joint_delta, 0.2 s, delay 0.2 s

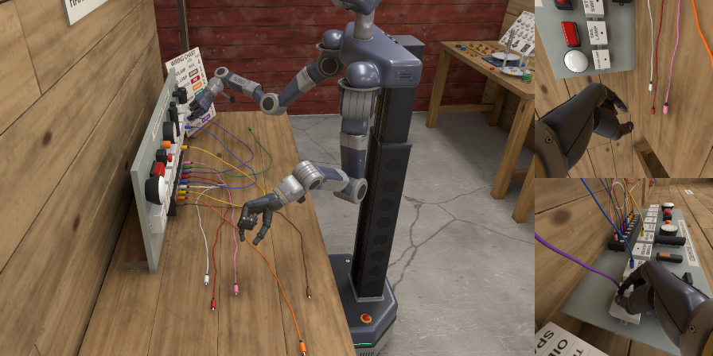R joints 20 53 29 50 36 -92 -145, 658 -365 973, 76 1 -65, -1 100 0, 0, tips 17 36 124, 17 58 126, 6 45 63, -10 43 56, -22 41 51. L joints 72 5 -25 114 27 -64 -88, 419 488 972, 33 69 -64, -90 43 0, 12, tips 15 -27 125, 15 -66 125, 6 -44 75, -10 -40 66, -21 -40 59. Torso joints 635. Base. Camera 424 1415 1733, -5 -85 -52, -100 6 0

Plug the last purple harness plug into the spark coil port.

R506521497460498524490499t503534484i506465481m500500500r500500500l501499500 L498502498498497502503499t500500500i500500500m500500500r500500500l500500500 B500500500
